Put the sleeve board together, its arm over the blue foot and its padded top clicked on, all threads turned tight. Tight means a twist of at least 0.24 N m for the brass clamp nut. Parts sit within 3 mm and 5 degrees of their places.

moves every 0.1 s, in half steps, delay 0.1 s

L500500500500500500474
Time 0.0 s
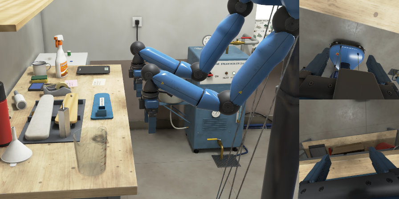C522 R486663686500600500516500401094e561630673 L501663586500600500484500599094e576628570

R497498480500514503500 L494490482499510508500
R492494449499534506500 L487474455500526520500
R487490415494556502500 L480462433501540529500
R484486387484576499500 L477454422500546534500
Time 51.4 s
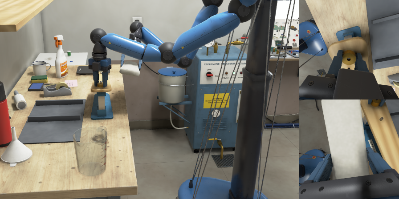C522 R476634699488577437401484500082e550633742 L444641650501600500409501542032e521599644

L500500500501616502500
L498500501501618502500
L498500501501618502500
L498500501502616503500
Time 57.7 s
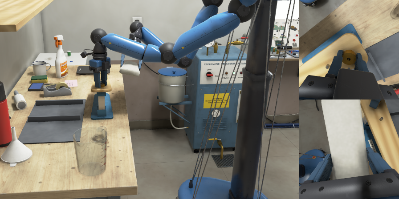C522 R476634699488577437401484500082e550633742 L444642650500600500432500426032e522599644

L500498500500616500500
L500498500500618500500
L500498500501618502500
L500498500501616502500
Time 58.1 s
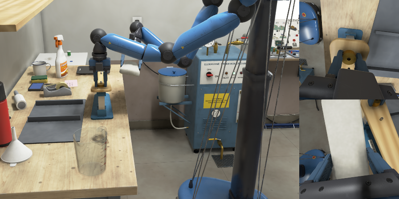C522 R476634699488577437401484500082e550633742 L444642650501600499402501518032e522599644

L499498498501616502500
L499498498501618502500
L500498500501618502500
L500498500501618502500
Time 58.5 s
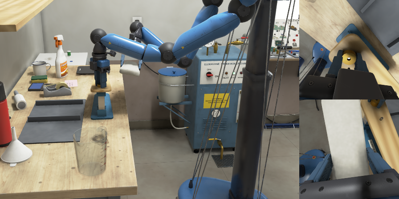C522 R476634699488577437401484500082e550633742 L444642650500600499453501588032e522599644

L500498500500618500500
L501498502502616499500
L501498502502616499500
L500498503503618500500
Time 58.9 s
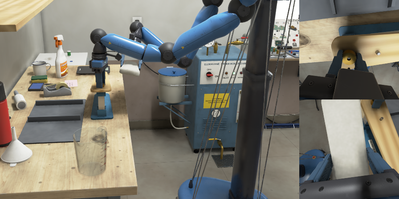C522 R476634699488577437401484500082e550633742 L444642650500600499529501596032e522599644

L500498503503618500500
L500498500500618500500
L500498500500618500500
L501498502500616500500
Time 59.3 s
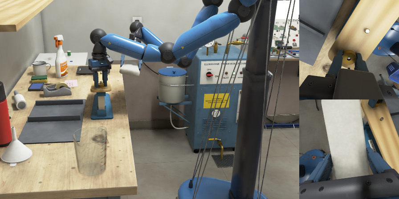C522 R476634699488577437401484500082e550633742 L443642650501600500593500536032e521599644

L501498502501616502500
L501498502501618502500
L501498502501618502500
L501498502501618502500
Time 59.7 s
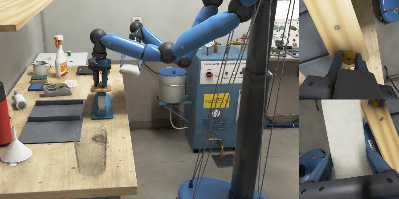C522 R476634699488577437401484500082e550633742 L444642650501600499580499440032e521599644

L501498502501616502500
L501498502503610500512
L501498502503578500500
L501498502503542500500
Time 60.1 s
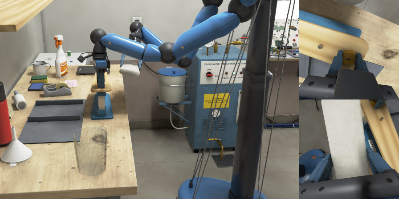C522 R476634699488577437401484500082e550633742 L444642650501600499521499402032e521599644

L501498502503518500500
hold
hold
hold
hold
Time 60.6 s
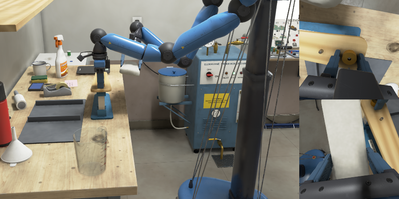C522 R476634699488577437401484500082e550633742 L444642651500600500508500400044e522599644

hold
hold
hold
L503498500
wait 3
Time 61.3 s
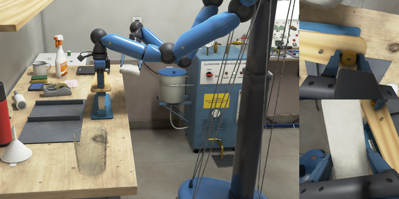C522 R476634699488577437401484500082e550633742 L444642650500600500509500400044e522599644

L502498499498450501500
L502498499498400501500
L500500500500384500500
L500500500500384500500
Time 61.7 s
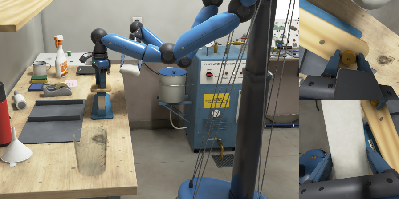C522 R476634699488577437401484500082e550633742 L444642650500600500554500416044e522600644

L500498500500382500500
L503498500500382500500
L502500499500384500500
L500500500500384500500
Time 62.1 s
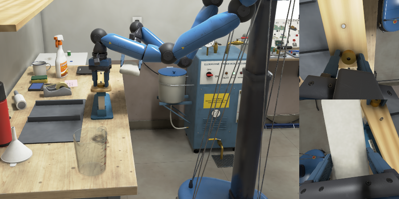C522 R476634699488577437401484500082e550633742 L444642650500600500600500490044e522599644

L500498500500382500500
L502498499500384500500
L502500499500384500500
L501500502500382500500
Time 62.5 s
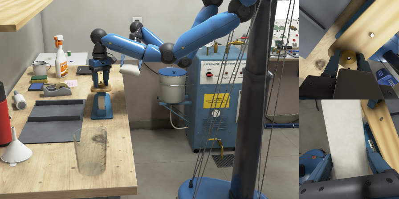C522 R476634699488577437401484500082e550633742 L444642650500600500561500579044e522599644

L501498502500382500500
L502498499500384500500
L502498499500384500500
L502500499500382500500
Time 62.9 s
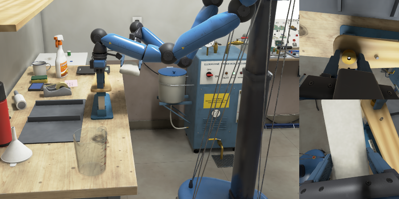C522 R476634699488577437401484500082e550633742 L444641650500600500476500597044e522600644

L501500502500382500500
L501500502500382500500
L500498500500384500500
L500498500500384500500
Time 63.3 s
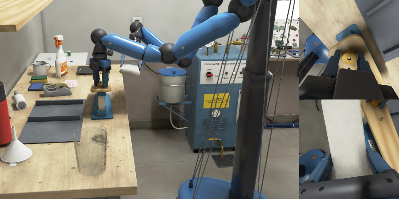C522 R476634699488577437401484500082e550633742 L444642650500600500414500551044e522600644

L502498499500384500500
L503500500500384500500
L501500502498382501500
L500498500498382501500
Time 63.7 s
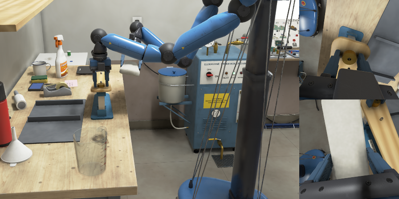C522 R476634699488577437401484500082e550633742 L444642650500600500406500465044e522600644

L500498500500384500500
L500498500500390500475
L500500500500422500500
L503500500500458500500
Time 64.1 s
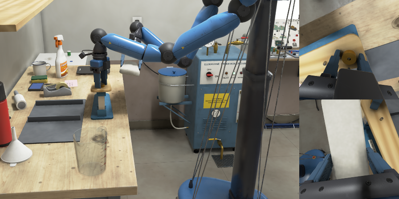C522 R476634699488577437401484500082e550633742 L444641650500600500463500407044e522599644

L503498500500484500500
L501498502500496500500
hold
hold
hold
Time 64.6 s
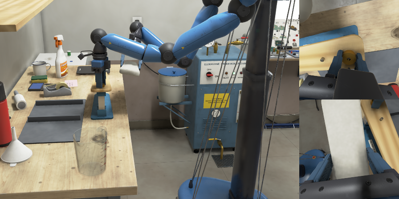C522 R476634699488577437401484500082e550633742 L444642650500600500475500403033e522599644

hold
L503498500500550500500
L503498500500600500500
L501498502500616500500
L501498502502618499500
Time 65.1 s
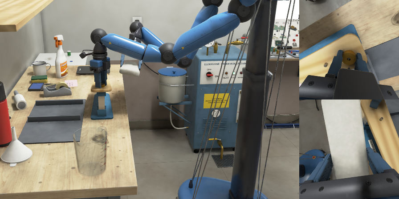C522 R476634699488577437401484500082e550633742 L444642650500600499441500419033e522600644

L501498502503616500500
L500498500501616502500
L502498499500618500500
L502498499500618500500
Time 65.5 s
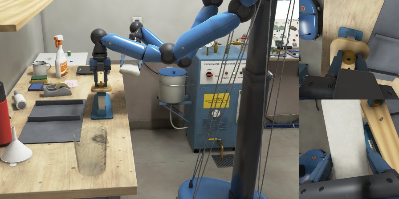C522 R476634699488577437401484500082e550633742 L444642650500600500400500496033e522600644

L500498500500616500500
L500498500501616502500
L500498500501618502500
L500498500501618502500
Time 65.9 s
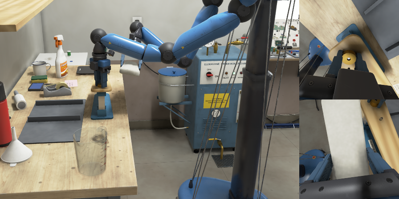C522 R476634699488577437401484500082e550633742 L444642650501600499434501575032e522599644

L498498501501618502500
L498498501503618500500
L501498502503618500500
L501498502503616500500
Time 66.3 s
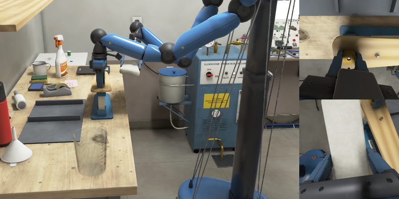C522 R476634699488577437401484500082e550633742 L444642650500600499519501598032e522599644

L501498502502616499500
L501498502502618499500
L503498500500618500500
L503498500500616500500
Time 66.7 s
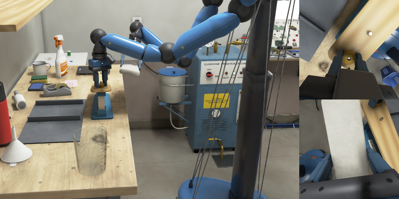C522 R476634699488577437401484500082e550633742 L444642650500600499593500536032e522599644

L503498500500616500500
L501498502501618502500
L500498500501618502500
L500498500501618502500
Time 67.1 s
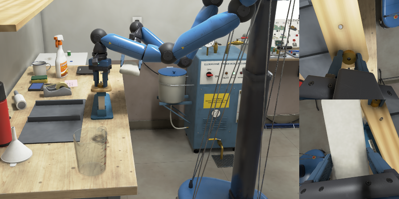C522 R476634699488577437401484500082e550633742 L444642650500600500592499460032e522599644

L500498500501616502500
L500498500501610502512
L500498500501578502500
L501498502501542502500
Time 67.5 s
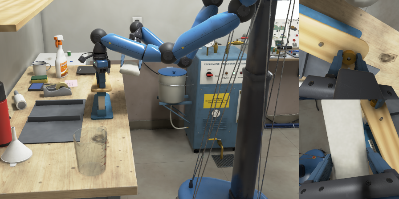C522 R476634699488577437401484500082e550633742 L444642650501600499528499404032e522599644

L501498502501518502500
hold
hold
hold
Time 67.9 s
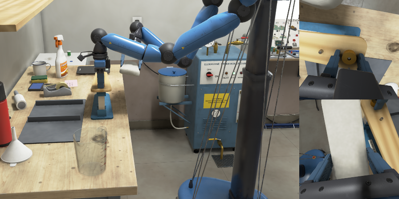C522 R476634699488577437401484500082e550633742 L444642650500600500508500400044e522600644

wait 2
L502500499500450500500
L502500499500400500500
L500498500500384500500
L500498500500382500500
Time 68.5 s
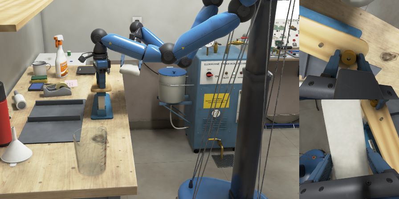C522 R476634699488577437401484500082e550633742 L444642650500600500544500410044e522600644

L500498500500382500500
L503500500500384500500
L500500500500384500500
L500500500500382500500
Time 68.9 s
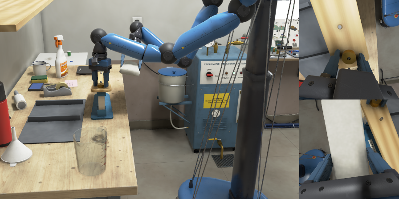C522 R476634699488577437401484500082e550633742 L444642650500600500598500479044e522600644

L502498499500382500500
L503498500500384500500
L500498500500384500500
L500498500500382500500
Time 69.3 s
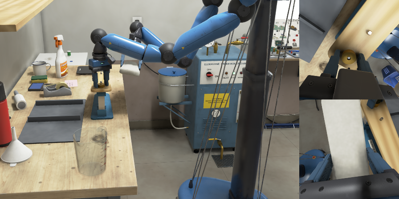C522 R476634699488577437401484500082e550633742 L444642650500600500577500564044e522600644

L502498499500382500500
L503500500500384500500
L503500500500384500500
L500500500500382500500
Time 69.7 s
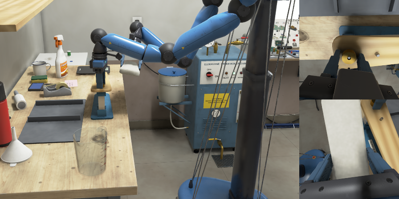C522 R476634699488577437401484500082e550633742 L444642650500600500498500600044e522600644

L500498500500384500500
L500498500500384500500
L503498500500382500500
L503500500500382500500
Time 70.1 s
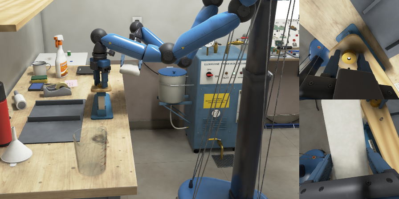C522 R476634699488577437401484500082e550633742 L444642650500600500421500561044e522599644

L500500500500384500500
L500498500500384500500
L500498500498384501500
L501500502498382501500
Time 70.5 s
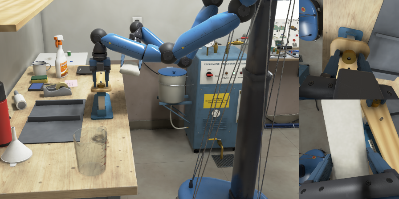C522 R476634699488577437401484500082e550633742 L444641650500600500403500476044e522599644

L501500502500382500500
L502498499500390500474
L502498499500422500500
L500500500500458500500
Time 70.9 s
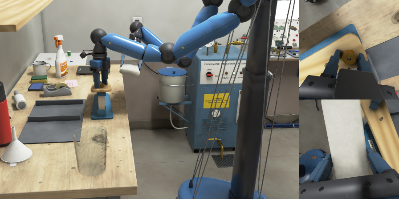C522 R476634699488577437401484500082e550633742 L444641650500600500463500407044e522599644

L500500500500484500500
hold
hold
hold
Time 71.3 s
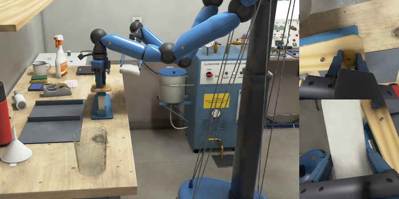C522 R476634699488577437401484500082e550633742 L444642650500600500475500403033e522599644

hold
L503498500500550500500
L503498500500600500500
L501498502501616502500
L500498500501616502500
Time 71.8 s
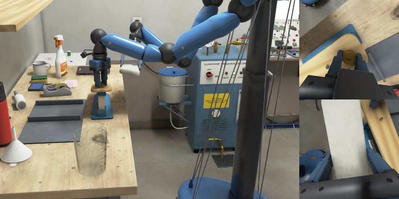C522 R476634699488577437401484500082e550633742 L444642650501600500432500426033e522599644

L500498500500616500500
L500498500500618500500
L500498500501618502500
L500498500501618502500
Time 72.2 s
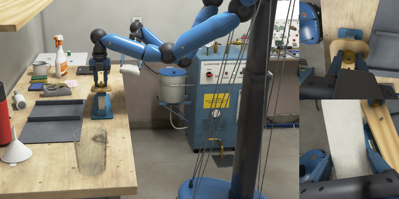C522 R476634699488577437401484500082e550633742 L444642650501600500400501507033e522599644

L500498500501616502500
L500498500501618502500
L500498500501618502500
L500498500501616502500
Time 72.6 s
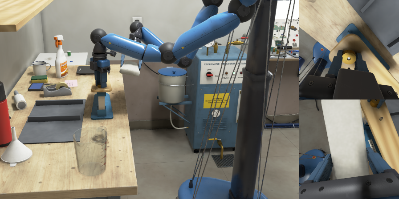C522 R476634699488577437401484500082e550633742 L444642650501600499443501582033e522599644

L501498502501618502500
L501498502503618500500
L501498502502618499500
L501498502502618499500
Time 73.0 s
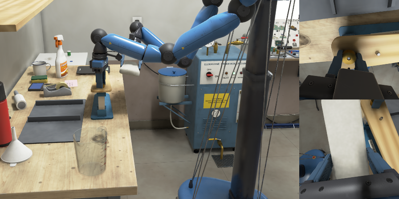C522 R476634699488577437401484500082e550633742 L444642650500600499529501596033e522600644

L501498502502618499500
L501498502502616499500
L501498502502616499500
L501498502500618500500
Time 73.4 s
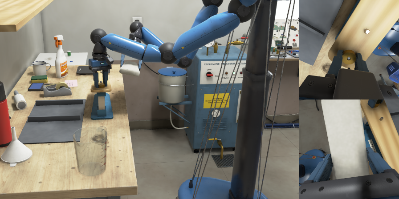C522 R476634699488577437401484500082e550633742 L444642650500600499593500537033e522599644

L501498502501618502500
L500498500501618502500
L500498500501616502500
L500498500501616502500
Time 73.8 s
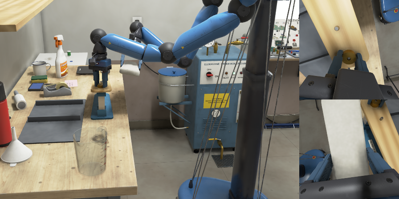C522 R476634699488577437401484500082e550633742 L444642650501600499586499450032e522599644

L501498502501618502500
L501498502501612502511
L501498502503578500500
L501498502503540500500
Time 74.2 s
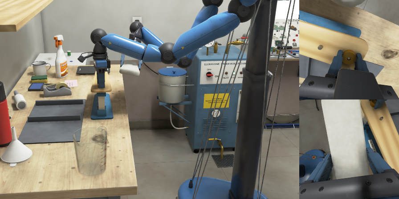C522 R476634699488577437401484500082e550633742 L444642650501600499516499401032e522599644

L501498502503516500500
hold
hold
L502498499501500502500
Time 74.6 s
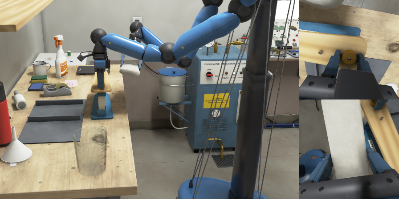C522 R476634699488577437401484500082e550633742 L444642651500600500509499400043e522599644

hold
hold
L500500500
hold
hold
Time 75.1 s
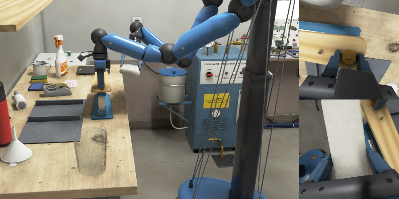C522 R476634699488577437401484500082e550633742 L444642650500600500509500400043e522600644

L500498500500454500500
L500498500500406500500
L502500499500392500500
L502500499500392500500
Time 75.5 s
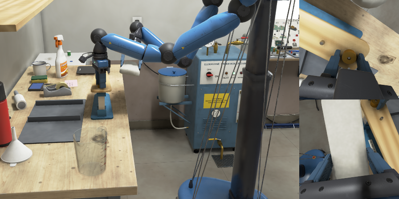C522 R476634699488577437401484500082e550633742 L444642650500600500560500420043e522600644

L502498499500390500500
L501498502500390500500
L501500502500392500500
L500500500500390500500
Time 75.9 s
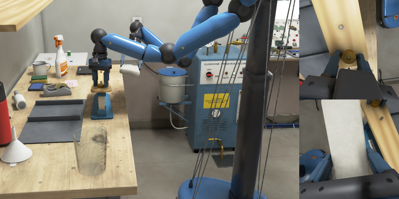C522 R476634699488577437401484500082e550633742 L444642650500600500598500482043e522600644

L502498499500390500500
L502498499500392500500
L502500499500392500500
L500500500500390500500
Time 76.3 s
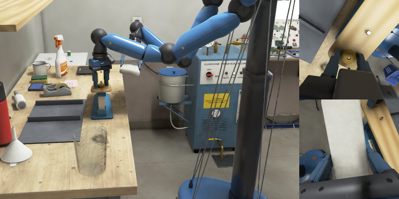C522 R476634699488577437401484500082e550633742 L444642650500600500579500561043e522600644

L500498500500390500500
L501498502500398500475
L503498500500428500500
L502500499500460500500
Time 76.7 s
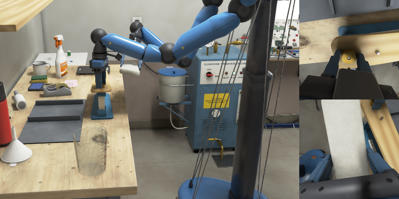C522 R476634699488577437401484500082e550633742 L444642650500600500514500599043e522599644

L500500500500482500500
hold
hold
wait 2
L502500499500548500500
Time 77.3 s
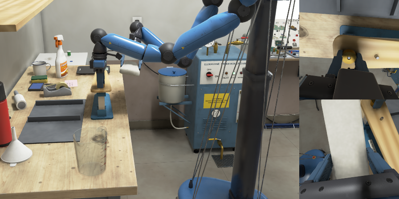C522 R476634699488577437401484500082e550633742 L444642650500600500501500600033e522599644

L502500499500594500500
L501500502500606500500
L501498502500608500500
L501498502500610500500
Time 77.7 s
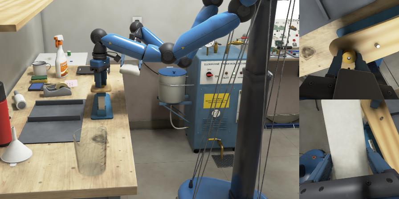C522 R476634699488577437401484500082e550633742 L444642650500600499554500584033e522599644

L501498502500610500500
L501498502501608502500
L501498502501608502500
L501498502501608502500
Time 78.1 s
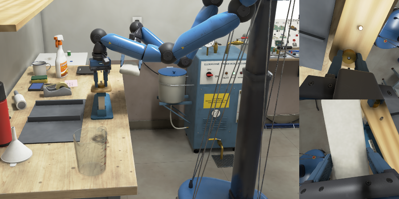C522 R476634699488577437401484500082e550633742 L444642650501600500599500516033e522599644

L501498502501610502500
L501498502501610502500
L500498500501604502500
L500500500500574500500
